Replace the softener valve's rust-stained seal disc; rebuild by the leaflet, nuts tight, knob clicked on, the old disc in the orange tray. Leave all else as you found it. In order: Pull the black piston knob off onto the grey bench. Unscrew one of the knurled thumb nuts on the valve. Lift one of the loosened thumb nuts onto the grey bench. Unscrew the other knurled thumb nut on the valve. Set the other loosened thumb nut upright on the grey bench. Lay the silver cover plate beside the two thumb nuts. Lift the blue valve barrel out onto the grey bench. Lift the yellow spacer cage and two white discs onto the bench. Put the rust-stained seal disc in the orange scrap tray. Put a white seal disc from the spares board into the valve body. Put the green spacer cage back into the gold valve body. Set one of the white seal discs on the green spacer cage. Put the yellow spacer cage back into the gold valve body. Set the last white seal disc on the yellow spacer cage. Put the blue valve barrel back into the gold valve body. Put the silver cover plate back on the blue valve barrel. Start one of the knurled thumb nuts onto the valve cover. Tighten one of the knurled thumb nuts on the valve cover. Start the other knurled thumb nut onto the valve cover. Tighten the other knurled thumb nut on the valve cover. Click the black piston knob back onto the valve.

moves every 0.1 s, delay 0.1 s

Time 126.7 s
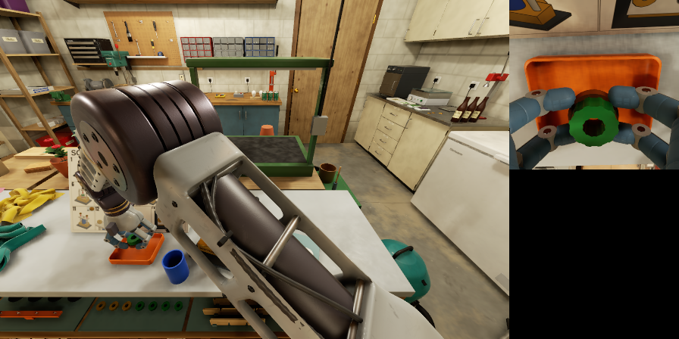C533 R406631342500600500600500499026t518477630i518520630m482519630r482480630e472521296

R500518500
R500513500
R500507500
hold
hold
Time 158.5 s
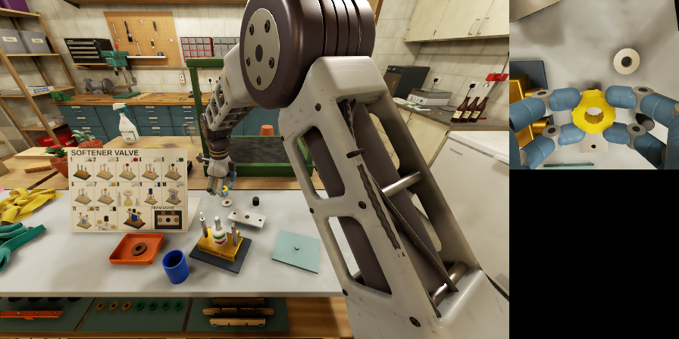C533 R471605377500600501533500595020t518482630i518517631m482515630r482484631e512497305

R502475449t500503499i500494497m500496498r500506497
R502479447
R502485446
R502492448
R502502461
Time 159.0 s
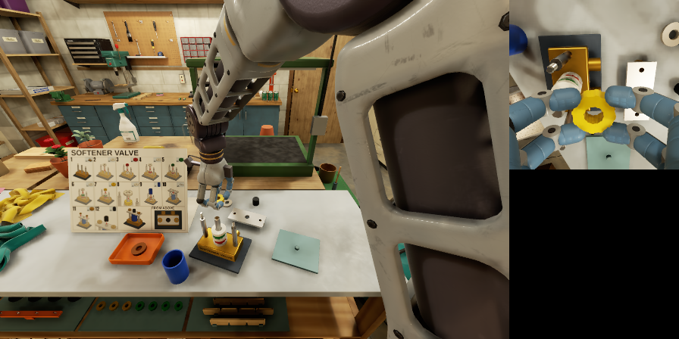C533 R472595349500600501532499595019t518482630i518517631m482515630r482484631e519483284

R501508476t500502500i500495498m500497499
R500508490t500501500i500496498r500504498
hold
R500500500
hold
R500500500
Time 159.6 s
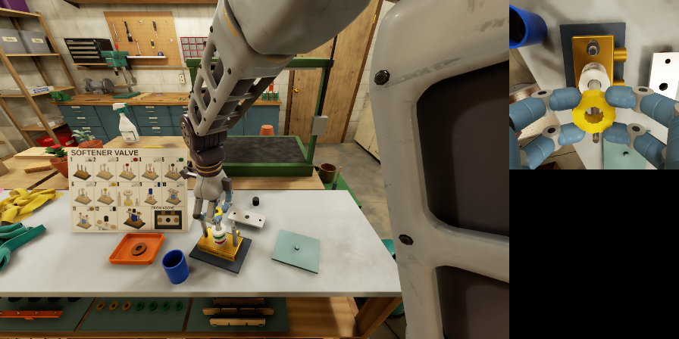C533 R472598343500600500533500595019t518482631i518517631m482515630r482484631e520482281

R500503500
R501505500
R501507500
R500509500
R500511500
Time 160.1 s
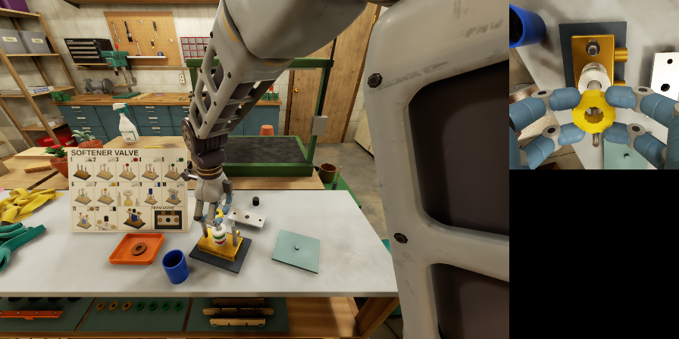C533 R473601343500600500533500595020t518482631i518517631m482515630r482484631e519483282

R500512500
R500517500
R500522500
R500521500
R500516500
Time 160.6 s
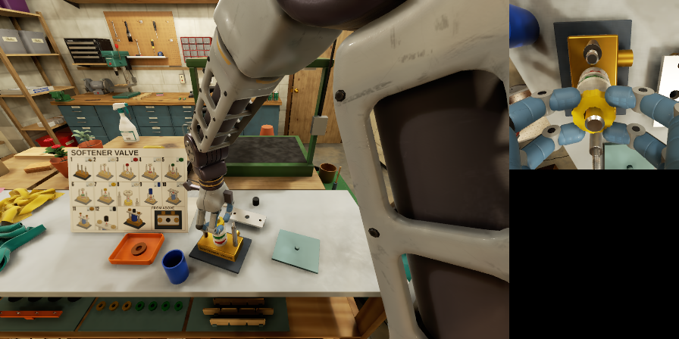C533 R473610343500600500533500595020t518482631i518517631m482515630r482484631e516485286

R500509500m500498499r500505497
hold
hold
hold
Ri500498500m500499500r500503499
R500501500t500499500i500499500m500499500r500500501
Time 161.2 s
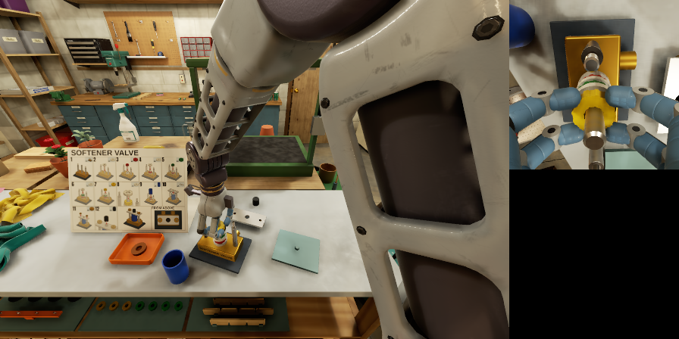C533 R473612343500600500533500595020t518482631i518517631m482515630r482484631e515486287

Ri500501500m500501500r500499500
hold
Rt500499500i500502500m500502500r500498500
R500499500t500498500i500502500m500502500r500498500
R500492500t500495500i500505500m500505500r500495500
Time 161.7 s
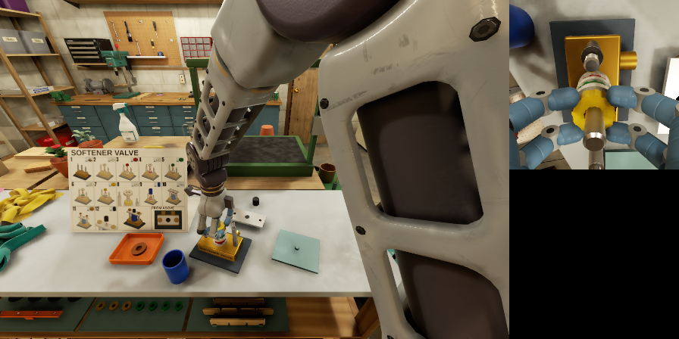C533 R473612343500600500533500595023t518480631i518519631m482517630r482482631e515486287

R500483500t500492500i500508499m500510500r500491499
R500471500t500490500i500510500m500512500r500489500
R500465501t500492500i500509500m500511500r500490500
R500469508i500506500
R500478517
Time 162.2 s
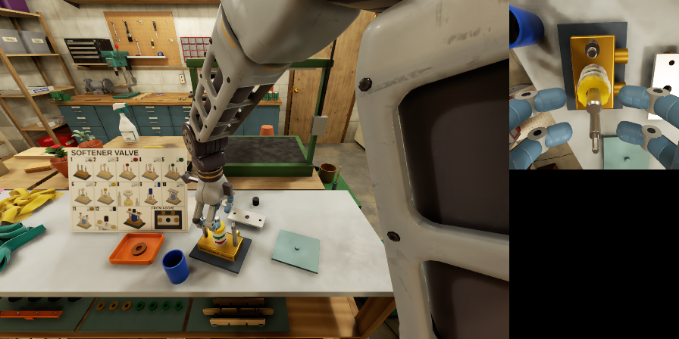C533 R473599344500600500532500595046t518468631i518530631m482530631r482469631e519483282

R499489532
R498498544
R497507551
R498512551
R498518550
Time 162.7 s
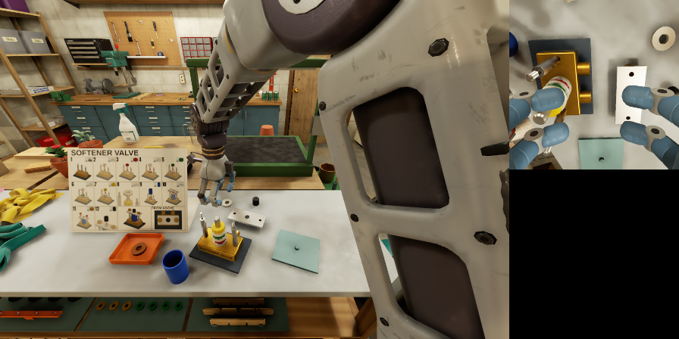C533 R472598366500600499533501595048t518468631i518532631m482532631r482468631e515490296

R498523548
R499528545
R499533542
R499538537
R498542531
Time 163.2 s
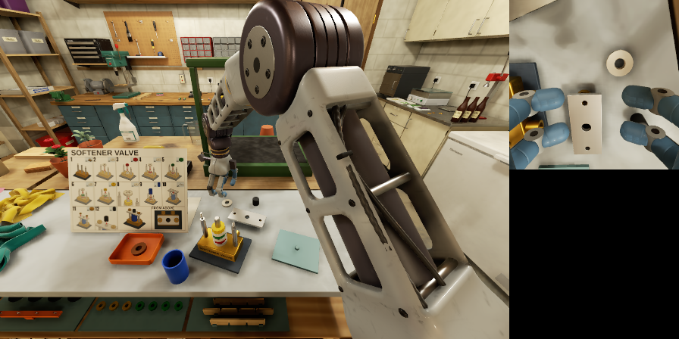C533 R471613389500600499533501595048t518468631i518532631m482532631r482468631e510507315

R499545524
R499546517
R500538509
R500528504
R500514501
